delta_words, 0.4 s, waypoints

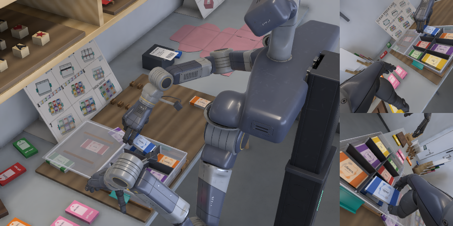R -131 1096 1257, -27 95 16, -49 0 -87, 45, tips 15 15 124, 23 75 125, 7 75 126, -10 42 56, -22 42 51. L -168 1015 898, 0 100 0, 64 0 -76, 96, tips 15 12 123, 21 -106 124, 4 -106 125, -13 -107 122, -28 -104 102. Base. Camera 1188, 0 62 79, 100 0 0

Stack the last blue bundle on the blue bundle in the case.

R right 4 down 16 near 2 tipaway 0 close 15t501512499i499494499m500494499r500500500l500500500 L right 0 B500500500
